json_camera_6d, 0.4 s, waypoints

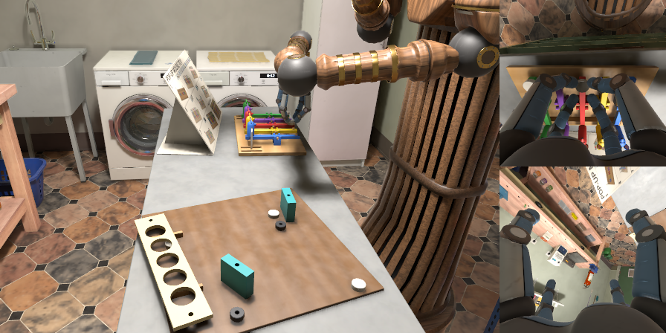R -201 -598 1125, -57 79 22, 26 43 -87, 195, tips 0 -110 179, 109 0 179, 0 109 179, -109 0 179. L 163 -195 1525, -7 88 46, 76 35 -55, 32, tips 0 26 179, 26 0 179, 0 -26 178, -26 0 179. Base. Camera 611, 3 -89 -46
{"right": {"position": [-0.201, -0.598, 1.125], "rotation": [0.783, 0.435, 0.446, 0.258, 0.425, -0.867], "gripper": 0.195, "thumb": [0.000, -0.110, 0.179], "index": [0.109, 0.000, 0.179], "middle": [0.000, 0.109, 0.179], "ring": [-0.109, 0.000, 0.179]}, "left": {"position": [0.163, -0.195, 1.525], "rotation": [0.646, -0.316, 0.695, 0.760, 0.347, -0.549], "gripper": 0.032, "thumb": [0.000, 0.026, 0.179], "index": [0.026, 0.000, 0.179], "middle": [0.000, -0.026, 0.178], "ring": [-0.026, 0.000, 0.179]}, "base": [0.000, 0.000, 0.000]}

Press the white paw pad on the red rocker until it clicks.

{"right": {"position": [-0.201, -0.598, 1.125], "rotation": [0.782, 0.434, 0.446, 0.258, 0.426, -0.867], "gripper": 0.195, "thumb": [0.000, -0.110, 0.179], "index": [0.109, 0.000, 0.179], "middle": [0.000, 0.109, 0.179], "ring": [-0.109, 0.000, 0.179]}, "left": {"position": [0.166, -0.199, 1.523], "rotation": [0.646, -0.315, 0.695, 0.760, 0.347, -0.549], "gripper": 0.019, "thumb": [0.000, 0.018, 0.179], "index": [0.019, 0.000, 0.179], "middle": [0.000, -0.019, 0.179], "ring": [-0.019, 0.000, 0.179]}, "base": [0.000, 0.000, 0.000]}
